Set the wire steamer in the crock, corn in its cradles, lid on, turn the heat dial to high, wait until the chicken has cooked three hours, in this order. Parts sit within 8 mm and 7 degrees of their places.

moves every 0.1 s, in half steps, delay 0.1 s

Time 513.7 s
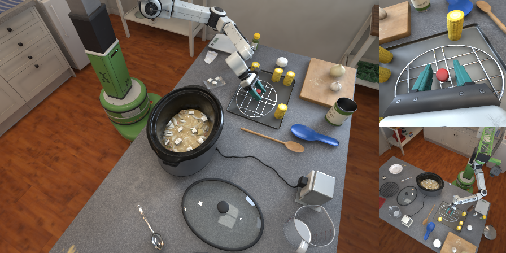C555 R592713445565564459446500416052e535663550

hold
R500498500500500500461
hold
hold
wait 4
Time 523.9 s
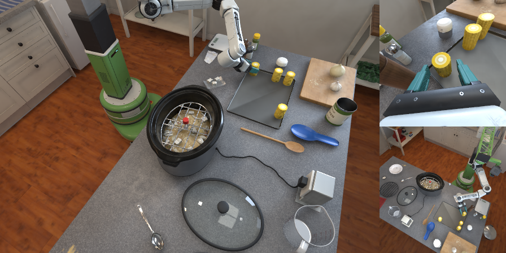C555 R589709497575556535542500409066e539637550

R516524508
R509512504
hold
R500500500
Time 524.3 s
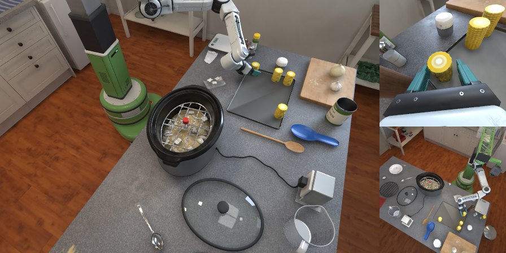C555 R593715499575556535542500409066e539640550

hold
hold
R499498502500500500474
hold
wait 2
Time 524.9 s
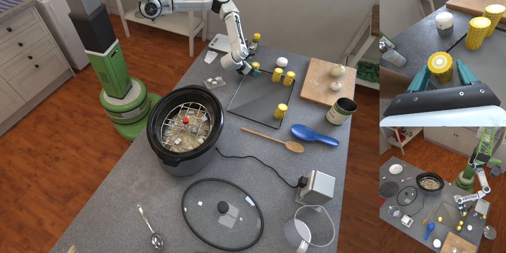C555 R593715499575556535542500409063e539640550

hold
hold
hold
hold
R498490499
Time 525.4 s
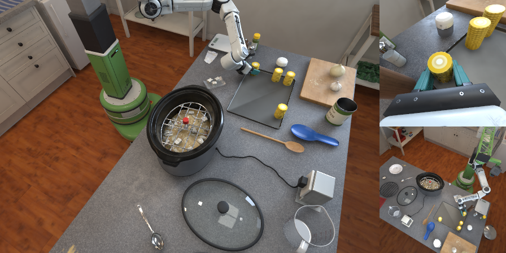C555 R593715499575556535542500409046e539640550

R499472497
R501444498
R499416497
R498396486496498500500e498434504
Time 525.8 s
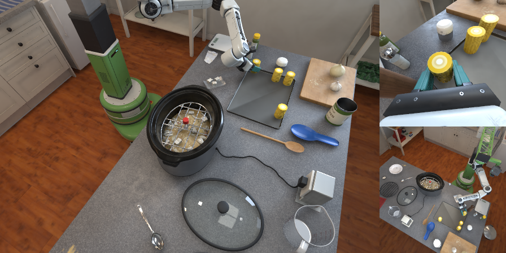C555 R593707498575556535542500409046e539637551

R496388462489496504500
R494392436481496506500
R488404416474494507500
R483420400469492509500
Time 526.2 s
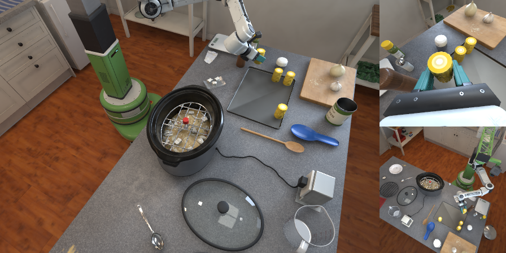C555 R592685489572562531544492411046e538625550

R478432388468492511500
R473442384467492513500e503490436
R466450380464492513500e502496429
R461456377465492516500e499502426
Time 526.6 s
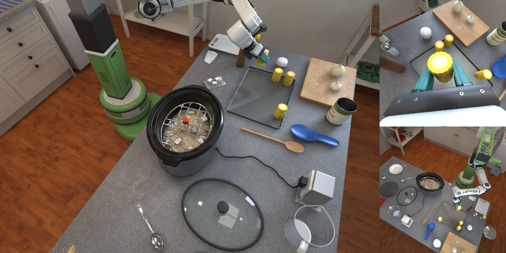C555 R587671466565574519551476418046e539622539

R453464378466492519500e496506422
R447468377465492521500e493506425
R442474379465492521500e490510426
R437478379466492523500e487512424
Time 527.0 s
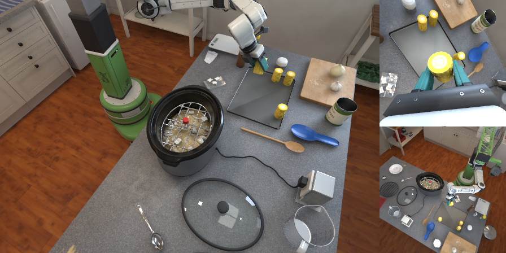C555 R577664440553585502560465429046e538623523

R430480380468492524500e483512422
R424482384470492525500e479512425
R419486388471492526500e477514426
R416490391472492529500e474514431
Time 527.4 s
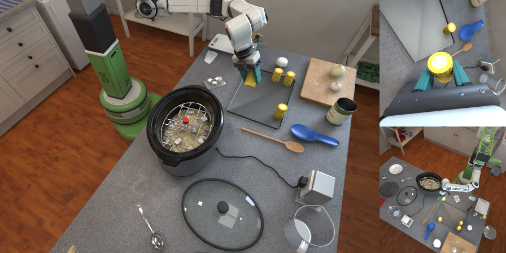C555 R561660415537592485571462441046e535625506

R412492394472492529500
R406496397475490528500
R402496402477490529500
R397496406478492531500
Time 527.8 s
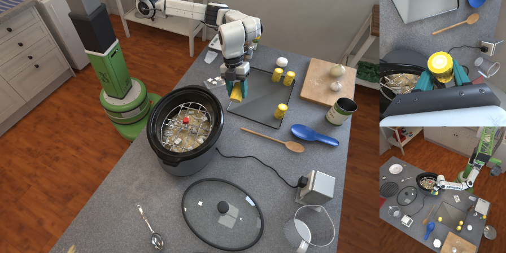C555 R542659393519594470582468453046e529628492

R395496410478492531500
R391498414479492532500e463520448
R387498417481492533500e462518452
R393508429482492531500
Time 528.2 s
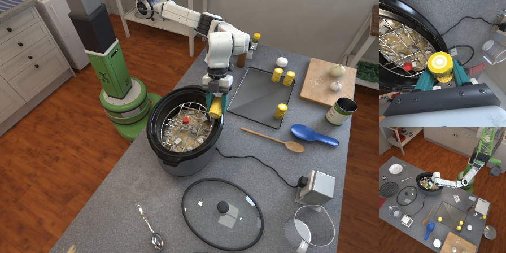C555 R520659375499590457591482462046e521633479

R399526438486494529500
R419552453488494523500
R439572465492496516500
R463574479495498511500
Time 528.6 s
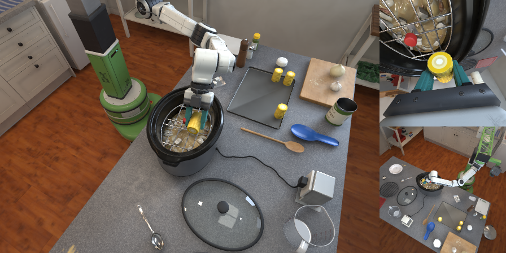C555 R501666363485584448595497468046e514641471

R482562491
R494540499
R497516501500500500500
hold
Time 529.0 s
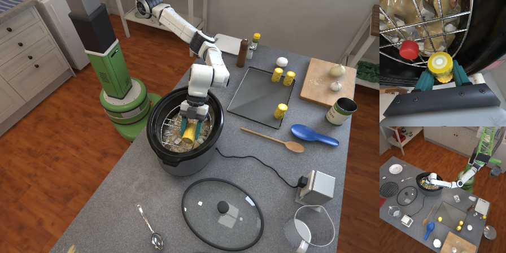C555 R497677361482583447595500468046e512651471

hold
R500512500
R500526500
R500534500499500502500
R500532500e501516507
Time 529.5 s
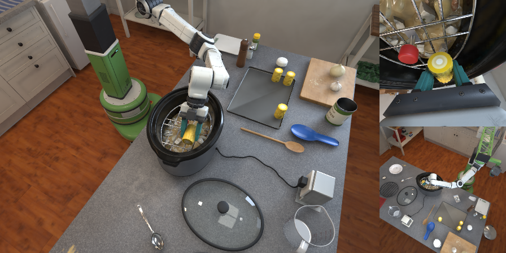C555 R497680361482583447595500468046e512653471

R500528500e501512507
R500522500498500499511e501510503
R500512500
R499504502500500500500
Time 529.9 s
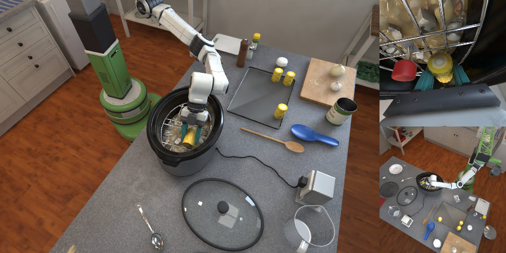C555 R497686360482582446595500468046e512656473

hold
hold
hold
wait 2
R500480500
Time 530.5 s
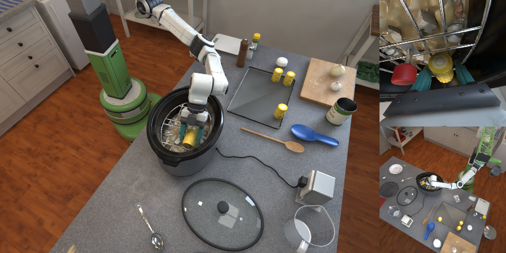C555 R497687361482582446595500468057e512656473

R500456500
R500422500
R505402503501500498500
R524400510502502492500
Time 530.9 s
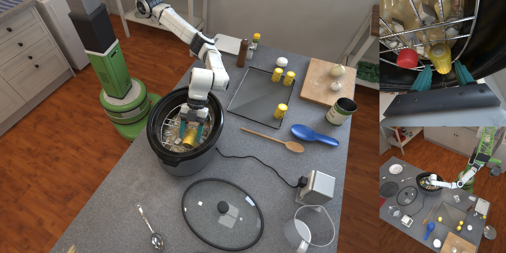C555 R497679361482582446595500468057e512652472

R548412520505504485500
R581438536510508476500e521434517
R604462547512510468509
R620484560513512464500
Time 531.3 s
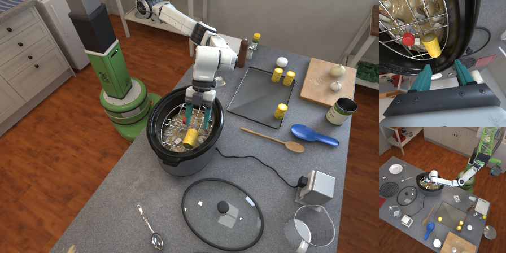C555 R506661365489586450593492465057e515638472

R623496568516514463500
R626500574519512462500
R622500579521512462500
R617500583521512462500e534470548
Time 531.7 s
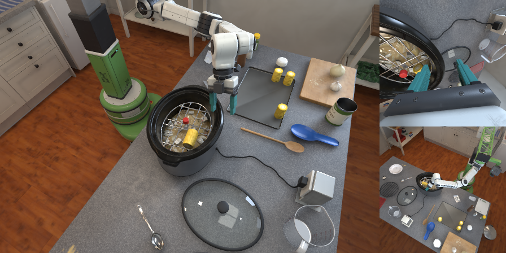C555 R532659378508591460585472455066e521632480

R615502588522512464500e534474557
R612502594524512465500e533476559
R606504596526514466500
R600506599528514467500
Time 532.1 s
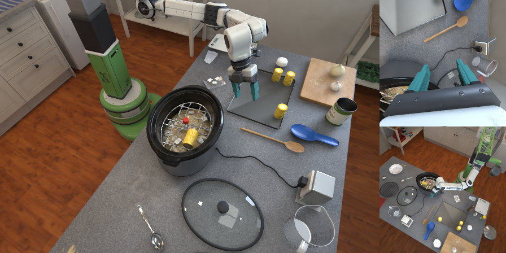C555 R557659396530592473571460442066e528627492

R598512605529512468500
R593516609530512470500
R588520611532512471500e522492572
R582526613532512471500e520492577
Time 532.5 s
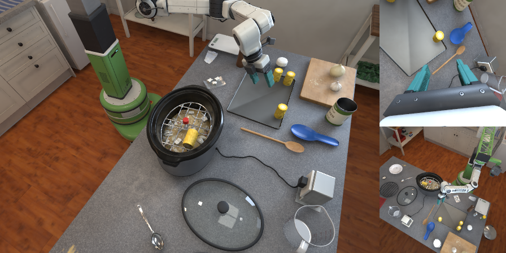C555 R577662418549586487555459427066e535625506

R578528613531512473500e518498576
R573536614532512476500e514502579
R565542615534512477500e512500571
R558548616535512479500
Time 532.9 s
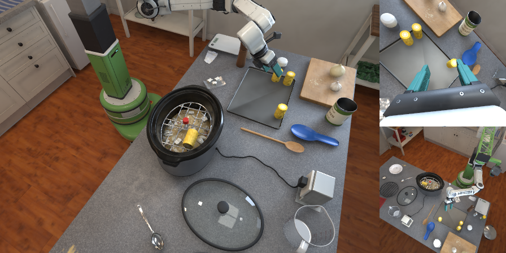C555 R594668442564577501540468414066e538624522

R555552614534510481500
R547564611533510483500
R539574605532510485500
R531580589529510487500e500526545
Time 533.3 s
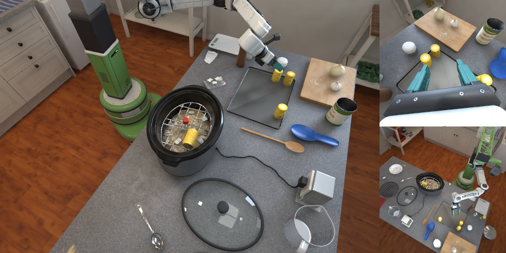C555 R606680465575565513529485405066e540627536

R522580572522508491500e501528530
R513568545514504494500e501526512
R506552523
R501526507503500499500
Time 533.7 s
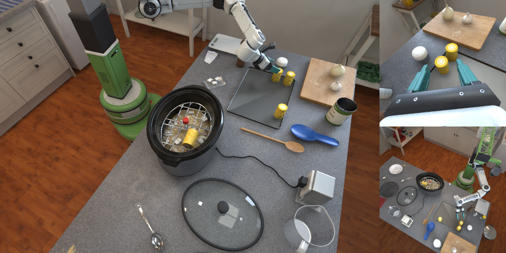C555 R612696481581556519523499403066e540633544

hold
R500498500500500500500
hold
hold
R506510501
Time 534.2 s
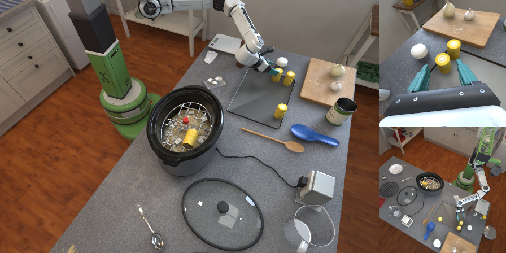C555 R612699482581556519523500403066e540634543

R516524504
R528538507
R534544508
R534548508
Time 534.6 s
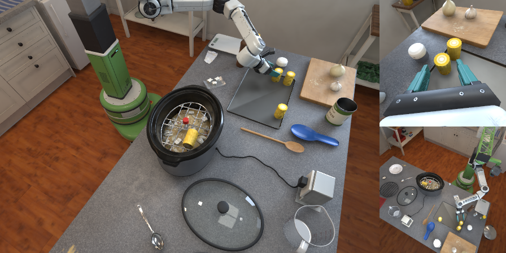C555 R615704483581556519523500403066e540638542

R531544509
R523536507
R518524504
R508512502
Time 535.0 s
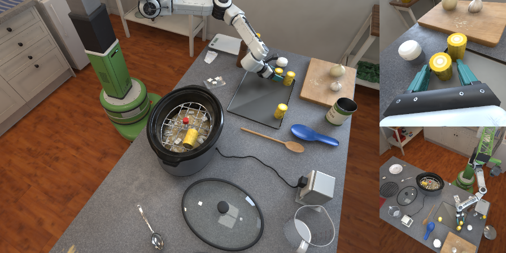C555 R622713484581556519523500403066e540644540

hold
R500500500
hold
hold
R498498499500500500474
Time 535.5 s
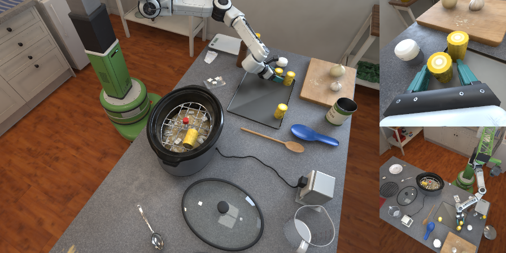C555 R623715484581556519523500403066e539646539

hold
hold
hold
hold
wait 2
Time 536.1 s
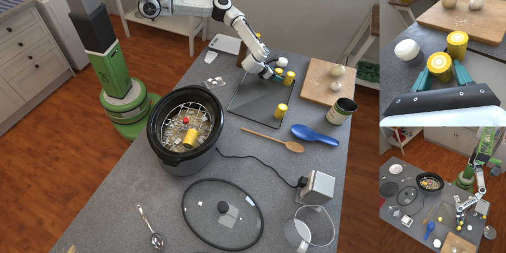C555 R623715484581556519523500403049e539646539

hold
R500490500
R500470500
R500440500
